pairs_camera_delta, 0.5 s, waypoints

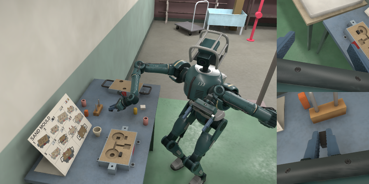R -203 118 1604, -81 33 48, 26 -53 81, 15. L 282 157 1099, -62 78 -13, -66 -42 62, 110. Base. Camera 1067, 1 -83 -56

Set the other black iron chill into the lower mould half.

R: position x=+40 y=+42 z=-94 rotation rx=+0.3 ry=-28.4 rz=-18.5 grip=-8 | L: position x=+0 y=+0 z=+0 | base forward=+0 left=+0 turn_left=+0.0
